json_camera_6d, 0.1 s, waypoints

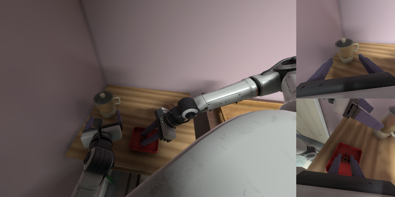R -19 187 566, -61 59 52, -10 -71 69, 35. L -199 81 566, -25 -35 90, 96 -20 19, 107. Base. Head -35 46. Camera 561, 0 -69 -72
{"right": {"position": [-0.019, 0.187, 0.566], "rotation": [-0.783, -0.375, -0.497, -0.098, -0.714, 0.694], "gripper": 0.035}, "left": {"position": [-0.199, 0.081, 0.566], "rotation": [-0.112, -0.917, -0.384, 0.961, -0.198, 0.192], "gripper": 0.107}, "base": [0.000, 0.000, 0.000], "head": [-0.617, 0.803]}

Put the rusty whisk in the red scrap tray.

{"right": {"position": [-0.013, 0.165, 0.545], "rotation": [-0.783, -0.375, -0.496, -0.098, -0.714, 0.693], "gripper": 0.035}, "left": {"position": [-0.199, 0.081, 0.566], "rotation": [-0.110, -0.914, -0.390, 0.959, -0.201, 0.201], "gripper": 0.107}, "base": [0.000, 0.000, 0.000], "head": [-0.615, 0.802]}
